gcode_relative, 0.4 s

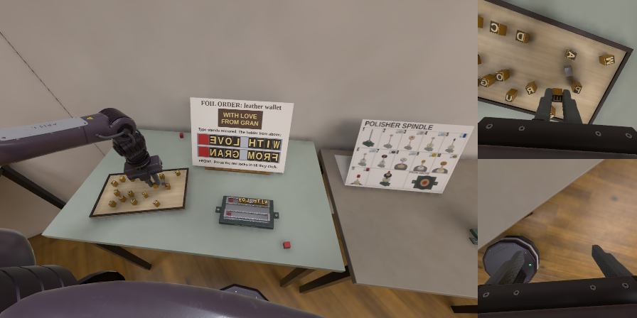R 223 -639 86, 0 0 -100, -39 -92 0, 110. L 443 416 73, 0 0 -100, 50 -86 0, 16. Base. Head 11 49. Camera 131 16 654, 64 13 -75, 20 -98 0

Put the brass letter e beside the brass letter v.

T1 G91 G1 X-0.3 Y0.1 Z0.2
T2 G91 G1 X0.5 Y-56.0 Z23.6 A-0.1 B-0.3 C11.8 S0.0
